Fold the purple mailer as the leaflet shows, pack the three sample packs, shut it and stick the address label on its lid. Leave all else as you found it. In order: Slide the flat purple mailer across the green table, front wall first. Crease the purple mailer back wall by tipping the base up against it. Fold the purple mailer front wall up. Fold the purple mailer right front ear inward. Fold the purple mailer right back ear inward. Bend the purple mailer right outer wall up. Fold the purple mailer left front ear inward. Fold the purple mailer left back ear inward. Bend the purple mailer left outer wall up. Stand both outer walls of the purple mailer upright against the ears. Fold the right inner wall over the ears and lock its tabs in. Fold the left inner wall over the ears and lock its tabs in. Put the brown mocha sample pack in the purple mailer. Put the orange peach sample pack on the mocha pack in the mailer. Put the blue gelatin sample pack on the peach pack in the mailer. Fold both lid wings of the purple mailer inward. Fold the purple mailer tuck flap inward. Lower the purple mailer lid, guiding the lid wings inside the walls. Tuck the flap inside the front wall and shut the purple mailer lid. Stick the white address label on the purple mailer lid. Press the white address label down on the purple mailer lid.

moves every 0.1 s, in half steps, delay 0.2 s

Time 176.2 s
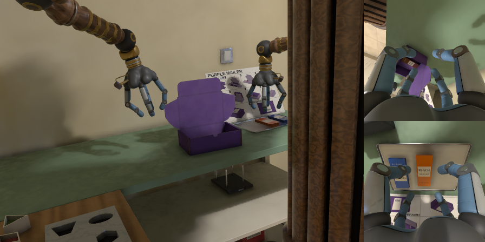C514 R599584628500600499407500536098t500441679i559500678m501559678r441501679e665493549 L463558547523597507403524489065t500542679i542500679m500458679r458500678e413455449

R504536495
R505544492
R503542493501502502500
R503532498
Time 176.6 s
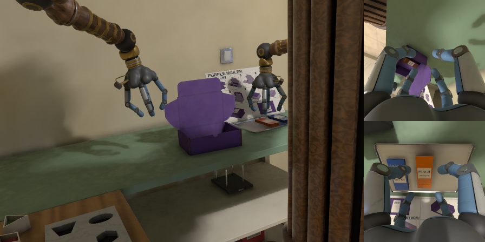C514 R599588628500600500407501536098t500441679i559500678m501559678r441501679e664495548 L463558547523597507403524489065t500542679i542500679m500458679r458500678e413455449

R502528496
R501524497e481506503
R502524499
R502522499
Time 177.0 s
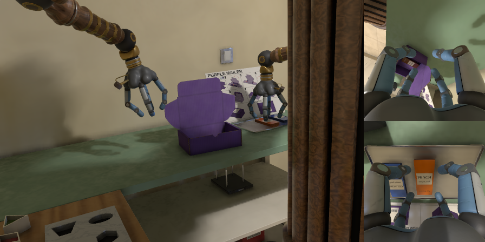C514 R600596627500600500407500536098t500441679i559500678m501559678r441501679e663500547 L463558547523597507403524489065t500542679i542500679m500458679r458500678e413455449

R501516497
R501510497
hold
hold
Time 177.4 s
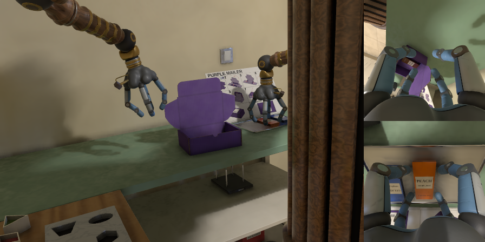C514 R600601628500600500407500536098t500441679i559500678m501559678r441501679e661502547 L463558547523597507403524489065t500542679i542500679m500458679r458500678e413455449

hold
Rt500503500i498500500m499498500r503499499
Rt500508500i492500500m499492500r509499499
Rt500512500i489500500m500489500r512500500
Rt500512500i489500500m500489500r511500500
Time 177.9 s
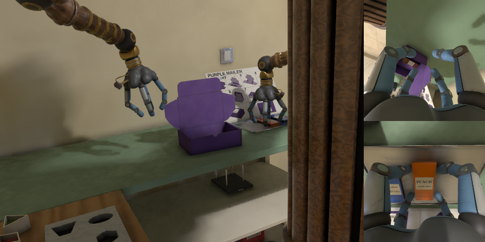C514 R600602627500600500407500536097t500442679i559500678m500559678r442500679e661502547 L463558547523597507403524489065t500542679i542500679m500458679r458500678e413455449

Rt500505500i497500500m500497500r503500500
Rt500502498i496499498m499496498r504500498
Rt500505497i490498497m499490497r509501497
Rt500508497i487498496m499487496r512501496
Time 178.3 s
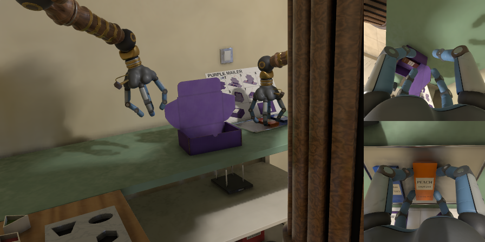C514 R600602627500600500407500536081t500451679i552501679m501551679r450499679e661502547 L463558547523597507403524489065t500542679i542500679m500458679r458500678e413455449

Rr511502497
R503498498m498489497
Rm498490497
Ri489497497r511503497
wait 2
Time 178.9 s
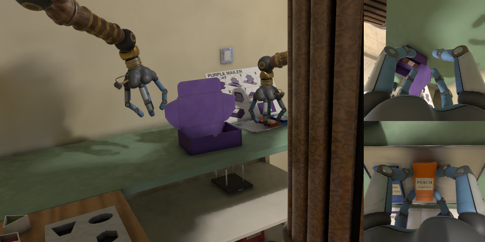C514 R600602628500600500407500536078t500451678i550501678m501549678r452499678e661502547 L463558547523597507403524489065t500542679i542500679m500458679r458500678e413455449

R501496497
R501488497
R502476499
R502460499i489496497m497490497r511504497
R502444496
R496428483e517468508
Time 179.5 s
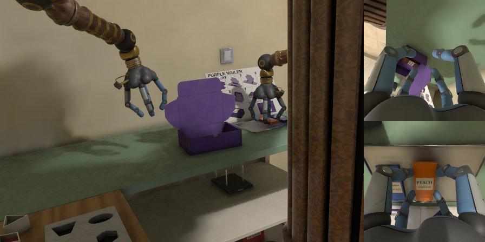C514 R600599628500600500407500537078t500451678i550501678m501549678r452499678e662501547 L463558547523597507403524489065t500542679i542500679m500458679r458500678e413455449

R487418465e527466504
R479420445e531472499
R475428431i489495497m496490498e528476499
R469438422500494500500e525480498
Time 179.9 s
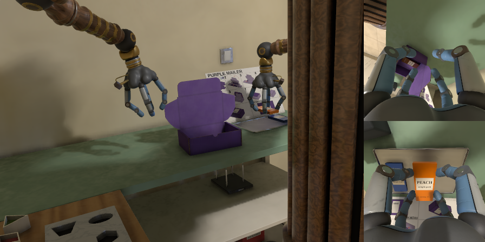C514 R598586624500600501407500536078t500451678i550501678m501549678r452499678e668495547 L463558547523597507403524489065t500542679i542500679m500458679r458500678e413455449

R464448418500486500500e518484498
R460464412500480500500e511494498
R457478407500478500500e503502498
R456492405500476500500e499506498
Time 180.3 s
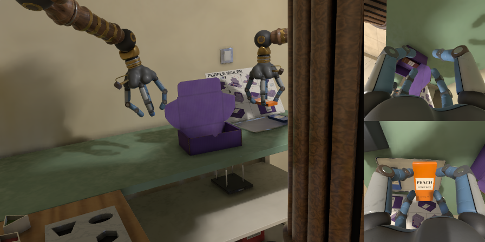C514 R591571606500600502405499530078t500451678i550501678m501549678r452499678e676490546 L463558547523597507403524489065t500542679i542500679m500458679r458500678e413455449

R454498406501476502500i489495497m495490497r511504497e496504500
R454502406501476502500
R457500411500478500500
R467498431500484500500
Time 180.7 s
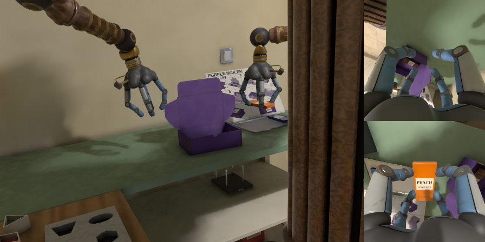C514 R580569586499600504401499513078t500451678i550501678m501549678r452499678e678490545 L463558547523597507403524489065t500542679i542500679m500458679r458500678e413455450

R479498452501490502500
R492498477500494500500
R500498493i489494497m494490497r511505497
R502500499498500501500
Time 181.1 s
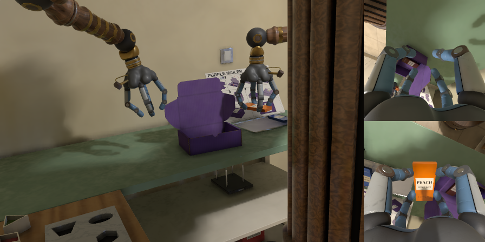C514 R574569573499600506400499502078t500451678i550501678m501549678r452499678e677492545 L463558547523597507403524489065t500542679i542500679m500458679r458500678e413455450

hold
R501498497
R492498495500506500500
R480500491501514502500
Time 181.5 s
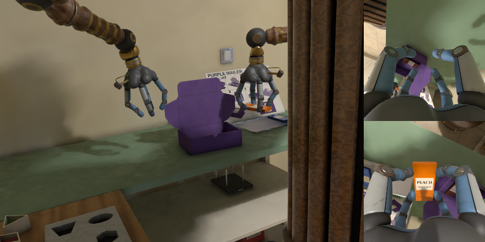C514 R574569573499600505400499502078t500451678i550500678m501549678r451499678e676492545 L463558547523597507403524489065t500542679i542500679m500458679r458500678e413455450

R463500486501522502500
R449500480501530502500e451514512
R443500477501534502500i489493497m494490497r511506497e447516513
R441500478502536503500e444522510
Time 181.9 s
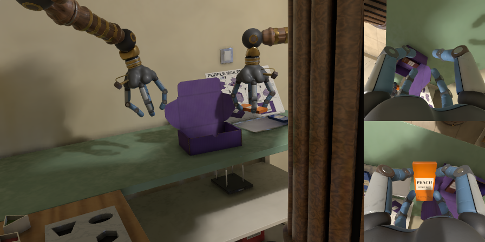C514 R567570571499600505401498514078t500451678i550500678m501549678r451499678e672494546 L463558547523597507403524489065t500542679i542500679m500458679r458500678e413455450

R442502480500536504500e443522508
R440502481500532504500
R427506483501520502500
R413508482501508502500
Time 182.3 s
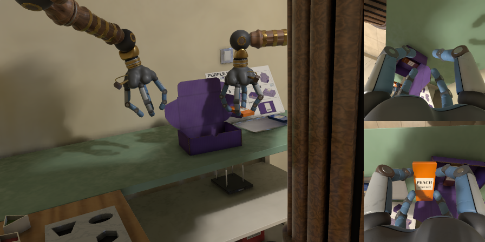C514 R554570567498600506409496541078t500451678i550500678m501549678r451499678e661498548 L463558547523597507403524489065t500542679i542500679m500458679r458500678e413455450

R405512485e402504511
R407520488e402502506
R419536493500500500500e413510499
R438550497i489493497m493490497
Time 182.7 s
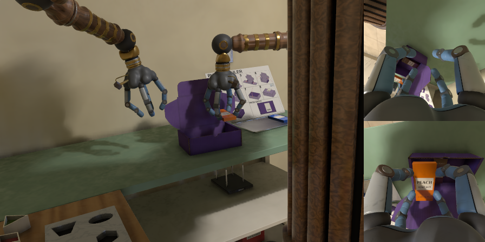C514 R535573564498600506412496547078t500451678i550500678m501549678r451499678e643500550 L463558547523597507403524489065t500542679i542500679m500458679r458500678e413455450

R458558501498500501500
R471560502
R486552504498500501500
R497544502
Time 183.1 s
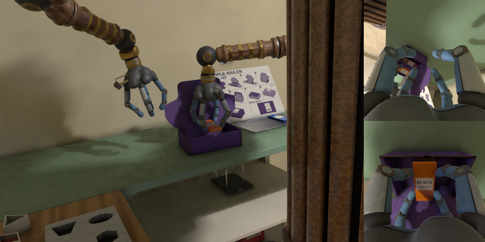C514 R521584564499600505412497547078t500451678i550500678m501549678r451499678e627504549 L463558547523597507403524489065t500542679i542500679m500458679r458500678e413455450

R502540503498498501500e490512492
R506538501
R506528501
R504518500
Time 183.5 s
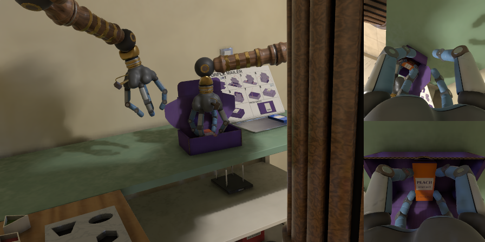C514 R520594565500600503411498546078t500451678i550500678m501549678r451499678e623508547 L463558547523597507403524489065t500542679i542500679m500458679r458500678e413455450

R503506501500500500500
R502500499
hold
hold
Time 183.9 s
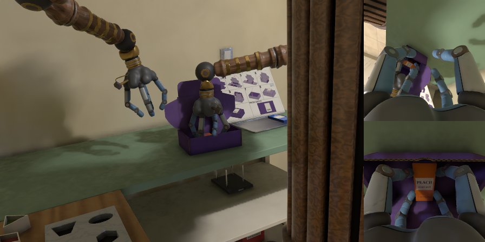C514 R520598565500600503411498546078t500451678i550500678m501549678r451499678e622510546 L463558547523597507403524489065t500542679i542500679m500458679r458500678e413455450

Rt500505499i492496498m496492498r508504498
Rt500502499i497498499m498497499r503502499
Rt500499500i501500500m500501500r499500500
Rt500499500i501500500m500501500r499500500
Rt500498500i502499500m499502500r498501500
Rt500498500i502499500m499502500r497501500
Rt500494500i506499500m499506500r493501500
Rt500492500i508499500m499508500r492501500
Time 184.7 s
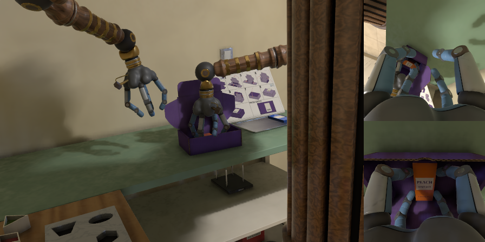C514 R520598565500600503411498546082t500449679i552501678m502551678r450498678e622510546 L463558547523597507403524489065t500542679i542500679m500458679r458500678e413455450

Rt500494500i505499500
hold
hold
hold
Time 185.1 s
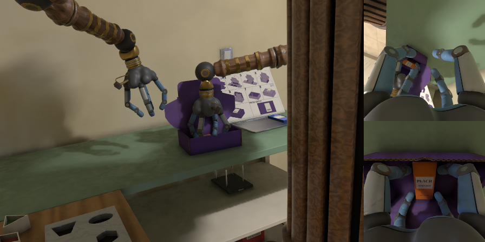C514 R520598565500600503411498546097t500441679i559500678m500558678r442500679e622510546 L463558547523597507403524489065t500542679i542500679m500458679r458500678e413455450

hold
R502486496
R502470496501502502500
R504446495504502502500
R510428494e512468516
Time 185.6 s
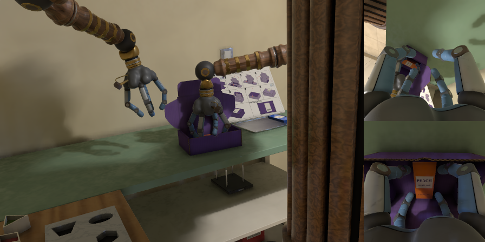C514 R520596565500600503412498547099t500441679i559500678m500559678r441500679e622510546 L463558547523597507403524489065t500542679i542500679m500458679r458500678e413455450

R529416493503500501500e529462519
R551416494503500501500e550466518
R574430497503500501500e570476512
R590450504e581484505
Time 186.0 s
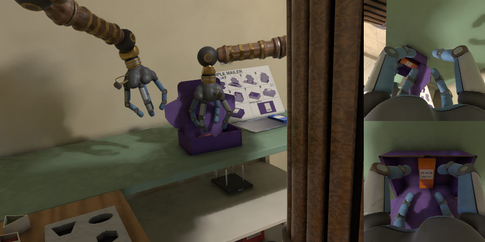C514 R524581564498600506412496547099t500441679i559500678m500559678r441500679e627504549 L463558547523597507404524489065t500542679i542500679m500458679r458500678e413455450

R600470507e589492498
R604484510499498498500e590494492
R594490513499488498500e582492490
R584492515498478497500e568486492
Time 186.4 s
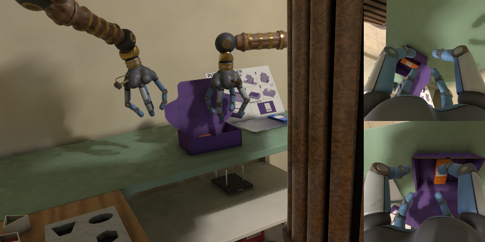C514 R543571565498600508412494547099t500441679i559500678m500559678r441500679e646500550 L463558547523597507403524490065t500542679i542500679m500458679r458500678e413455450

R574494515498470497500e558480494
R567496516498466497500
R566496517498464497500
R565496520498464497500
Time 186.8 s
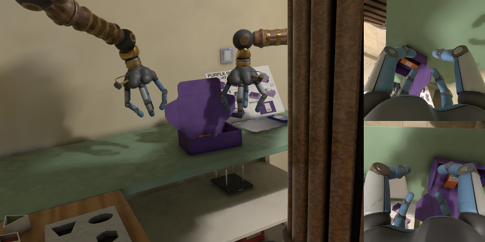C514 R560570568498600507405496530099t500441679i559500678m500559678r441500679e663497548 L463558547523597507404524489065t500542679i542500679m500458679r458500678e413455449

R567496526498472497500
R570498536499484498500e545478488
R576498551499498498500
R575496566499512498500
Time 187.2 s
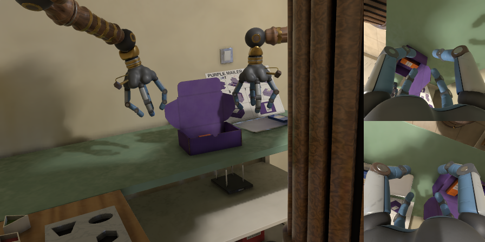C514 R574569573498600505400498507099t500441679i559500678m500559678r441500679e675493545 L463558547523597507404524489065t500542679i542500679m500458679r458500678e413455449

R570496576497516499500
R566498584497516499500
R561498587499516498500e502488503
R556500588499516498500e494484509
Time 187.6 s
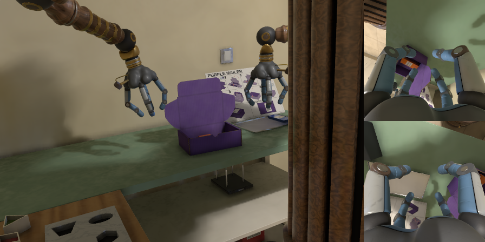C514 R590569589499600503401499514099t500441679i559500678m500559678r441500679e684491542 L463558547523597507403524489065t500542679i542500679m500458679r458500678e413455450

R553502590500516500500
R550508589500518500500
R550514589500518500500
R549520587499518498500
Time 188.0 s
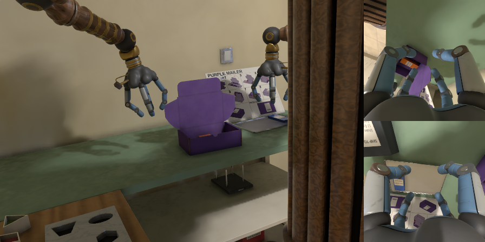C514 R602569609500600501403499526099t500441679i559500678m500559678r441500679e684488543 L463558547523597507403524489065t500542679i542500679m500458679r458500678e413455450

R546528580500512500500e457504518
R543536570502508499500e456504516
R540540562e451510517
R535540558e446512516
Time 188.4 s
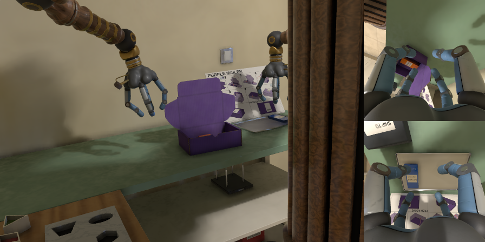C514 R612575627499600499407500536099t500441679i559500678m500559678r441500679e678489546 L463558548523597507403524489065t500542679i542500679m500458679r458500678e413455450

R526532545
R516520528
R509510511
hold
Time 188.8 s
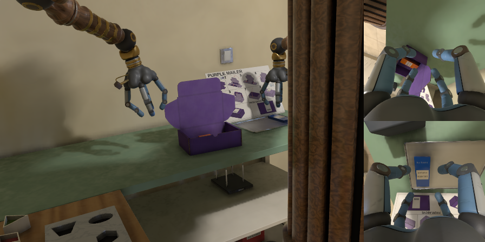C514 R619583639500600499407500538099t500441679i559500678m500559678r441500679e668491549 L463558548523597507403524489065t500542679i542500679m500458679r458500678e413455449

hold
hold
hold
hold
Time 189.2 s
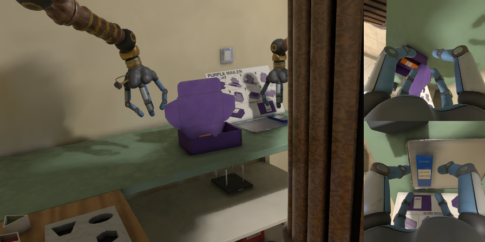C514 R620583640500600500407500537099t500441679i559500678m500559678r441500679e667491549 L463558547523597507403524489065t500542679i542500679m500458679r458500678e413455449

R499498498
R498498497
hold
hold
hold
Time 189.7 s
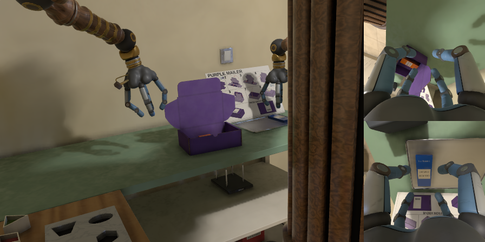C514 R619584640500600500407500537099t500441679i559500678m500559678r441500679e667491549 L463558547523597507403524489065t500542679i542500679m500458679r458500678e413455449

R502508496
R502520496
R503534493
R503544491
R502542492
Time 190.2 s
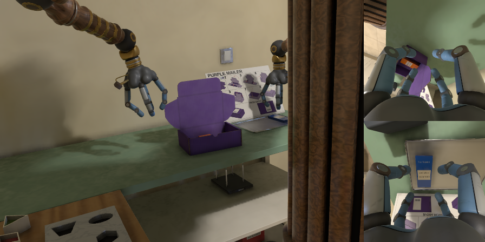C514 R620586640500600500407500537099t500441679i559500678m500559678r441500679e667492549 L463558547523597507403524489065t500542679i542500679m500458679r458500678e413455449

R498534494
R497526495
R497524495
R498522497
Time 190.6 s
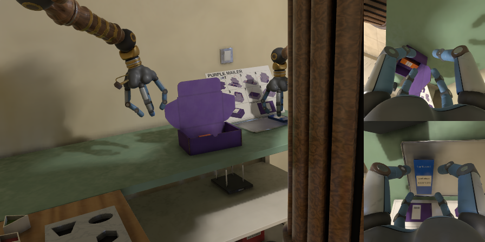C514 R620594639500600500407500537099t500441679i559500678m500559678r441500679e664497548 L463558547523597507403524489065t500542679i542500679m500458679r458500678e413455449

R498522497e476506503
R498516497
R500508496
R500502496
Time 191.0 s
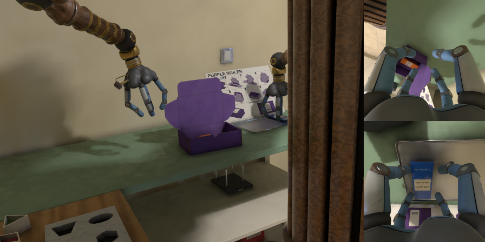C514 R619601638500600500407500537099t500441679i559500678m500559678r441500679e662500547 L463558547523597507403524489065t500542679i542500679m500458679r458500678e413455449

R501500497
hold
hold
Rt500502500i498500500m500498500r502500500
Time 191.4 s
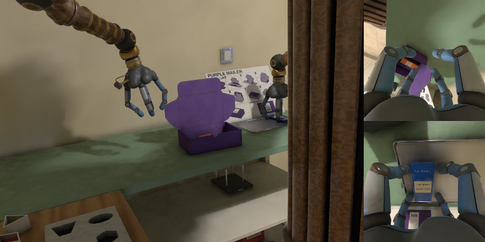C514 R619602638500600500407500537099t500441679i559500678m500559678r441500679e661500547 L463558547523597507403524489065t500542679i542500679m500458679r458500678e413455449

Rt500508500i492500500m500492500r508500500
Rt500511500i489500500m500489500r511500500
Rt500511500i489500500m500489500r511500500
Rt500504500i498500500m500489500r512500500
Ri497500499m499498499r502501499
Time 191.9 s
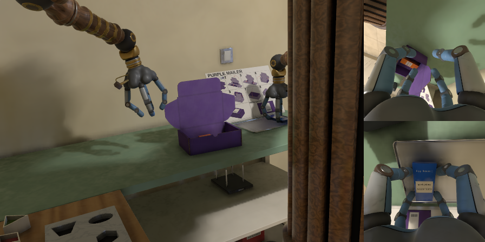C514 R618602638500600500407500537083t500449679i552500679m500552679r448500679e661500547 L463558547523597507403524489065t500542679i542500679m500458679r458500678e413455449

Rt500505498i492499498m499494498r506501498
Rt500509497i485499496m498489496r510502496
Rm499488496r512502496
Ri487498496
Rm498489497
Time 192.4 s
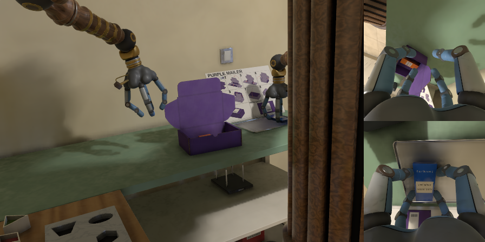C514 R619602638500600500407500537078t500451678i550501678m501549678r451499678e661500547 L463558547523597507403524489065t500542679i542500679m500458679r458500678e413455449

Ri488496496r510503497
Ri488496497m497490497
hold
R501496497
R501488497
R501476497
R503460498i488495496r510504497
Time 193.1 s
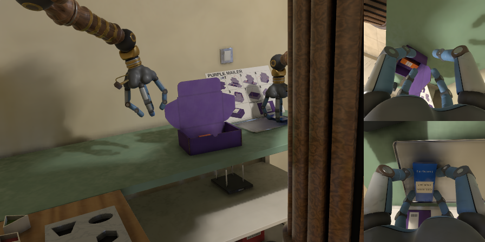C514 R618602638500600500407500537077t500451678i550501678m502548678r452499678e661500547 L463558547523597507403524489065t500542679i542500679m500458679r458500678e413455449

R502446496
R495430484
R485422469e532466501
R477422453i488494497m496490498e538466497
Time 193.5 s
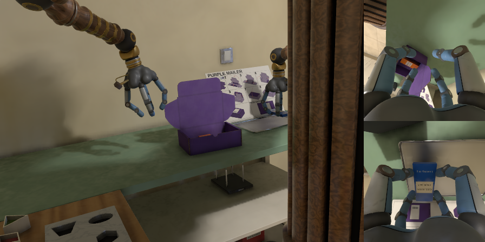C514 R618593638500600500407500538077t500451678i549501678m502548678r452499678e665497548 L463558547523597507403524489065t500542679i542500679m500458679r458500678e413455449

R468426440e534474494
R461434432498496501500e528476496
R456442428498490501500
R450456423500486500500
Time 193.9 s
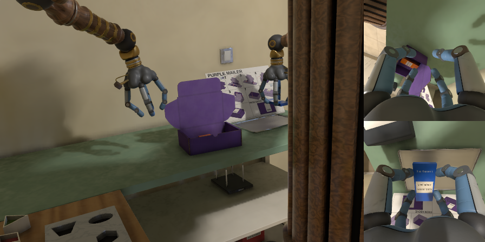C514 R613578629501600501407500538077t500451678i550501678m502548678r452499678e676490546 L463558547523597507403524489065t500542679i542500679m500458679r458500678e413455449

R445470419501484502500
R444484417501482502500
R443494415500482500500i488493496m495490497r510505497e496504500
R442500416498484501500e489504505
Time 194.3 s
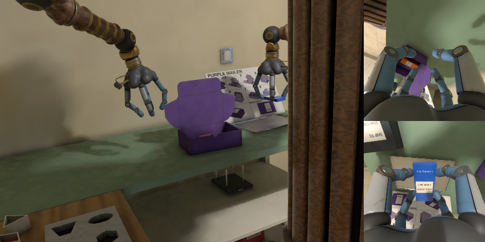C514 R601568611500600503404499527077t500451678i550501678m502548678r452499678e682487544 L463558547523597507403524489065t500542679i542500679m500458679r458500678e413455449

R442504416498484501500e486510504
R442506416500484500500e482514505
R442506416501486502500e477516505
R443506418501486502500e474514507
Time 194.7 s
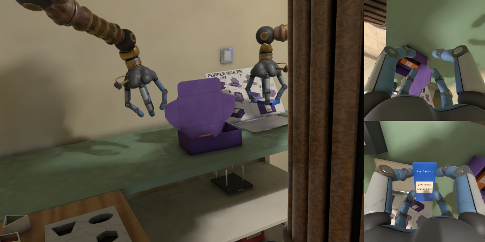C514 R588568593500600504401499515077t500451678i550500678m502548678r452499678e682488544 L463558547523597507403524489065t500542679i542500679m500458679r458500678e413455450

R448504422501486502500e472512508
R458500439500488500500
R473498458500492500500
R489498479
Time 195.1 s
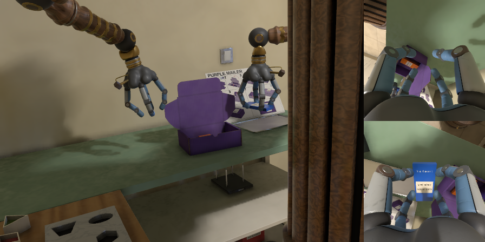C514 R576569577499600505400499505077t500451678i550500678m502548678r452499678e678491545 L463558547523597507403524489065t500542679i542500679m500458679r458500678e413455450

R498498494498498501500i488492496m494490497r510506497
hold
hold
hold
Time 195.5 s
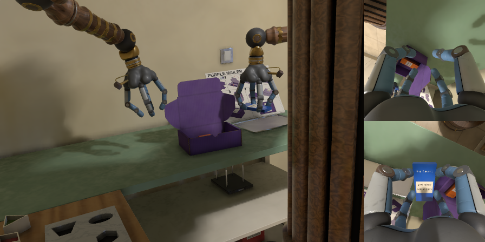C514 R573569573499600505400499502077t500451678i550500678m502548678r452499678e676492545 L463558547523597507403524489065t500542679i542500679m500458679r458500678e413455450

hold
R503498498
R504498500
Rm493490497
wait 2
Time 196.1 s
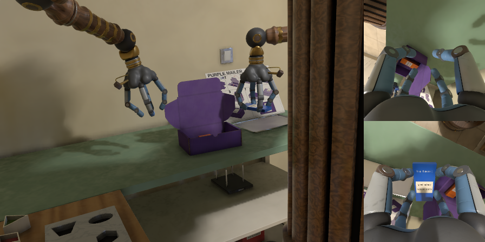C514 R574569573499600505400499502077t500451678i550500678m501548678r452499678e676492545 L463558547523597507403524489065t500542679i542500679m500458679r458500678e413455450

R491500494501506502500
R479500490501514502500
R461500484501524502500
R448500481501532502500
R441500478501536502500e442518513
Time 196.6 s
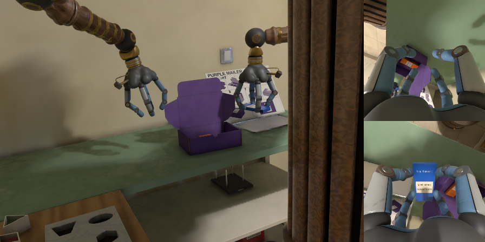C514 R571569572498600505400498507077t500451678i550500678m501548678r451499678e674493546 L463558547523597507403524489065t500542679i542500679m500458679r458500678e413455450

R440500477501536502500e439516513
R441502478502536503500e442520509
R438504481502532503500m492490497e436520508
R423506483499520503500e421514510
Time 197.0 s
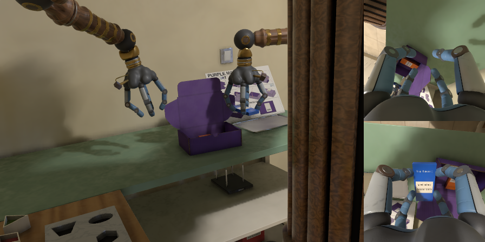C514 R559570568499600506405497532077t500451678i550500678m501548678r451499678e663497548 L463558547523597507403524489065t500542679i542500679m500458679r458500678e413455450

R408508483e405508511
R400516486501500502500e398508508
R404526488e401510502
R422540493e416516495
